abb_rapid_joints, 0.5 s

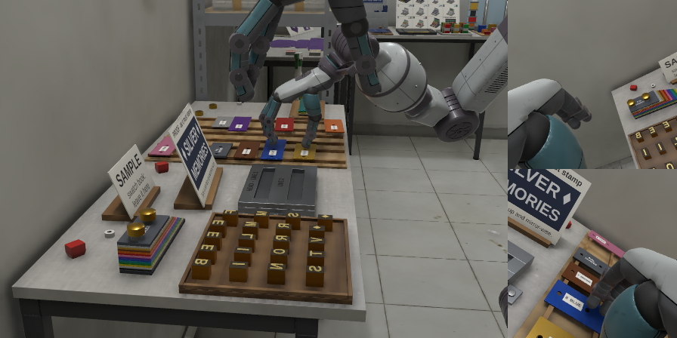R joints 47 31 -29 127 14 -90 38, 652 -137 43, 10 1 -100, 99 4 10, 54, tips 21 20 154, 30 95 155, 6 95 155. L joints 61 95 -23 127 72 -70 50, 580 469 291, 0 0 -100, -98 -20 0, 119, tips 22 14 152, 30 -130 154, 6 -130 154. Torso joints 440. Base. Camera 545 1114 415, 14 -93 -34, -99 -15 0
T_ROB_R: MoveAbsJ [46.9,30.6,-28.8,126.8,14.3,-90.2,38.3], vmax, fine, tool0;
T_ROB_R: g_MoveTo 54.2;
T_ROB_R: Set_thumb [21.3,20.1,153.8];
T_ROB_R: Set_index [30.1,94.5,154.9];
T_ROB_R: Set_middle [5.7,94.9,154.8];
T_ROB_L: MoveAbsJ [60.8,95.2,-23.5,126.9,72.5,-70.5,49.8], vmax, fine, tool0;
T_ROB_L: g_MoveTo 119.0;
T_ROB_L: Set_thumb [21.6,13.5,151.9];
T_ROB_L: Set_index [29.9,-129.7,153.6];
T_ROB_L: Set_middle [5.8,-130.2,154.5];
Set_torso [440.1];
Set_base [0.0,0.0,0.0];

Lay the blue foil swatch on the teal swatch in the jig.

T_ROB_R: MoveAbsJ [52.7,27.2,-29.6,120.8,17.1,-93.9,36.5], vmax, fine, tool0;
T_ROB_R: g_MoveTo 46.6;
T_ROB_R: Set_thumb [21.4,24.8,153.4];
T_ROB_R: Set_index [30.1,90.9,154.4];
T_ROB_R: Set_middle [5.8,92.1,154.3];
T_ROB_L: MoveAbsJ [60.8,95.3,-23.5,127.1,72.5,-70.4,49.9], vmax, fine, tool0;
Set_base [0.1,-0.1,0.0];
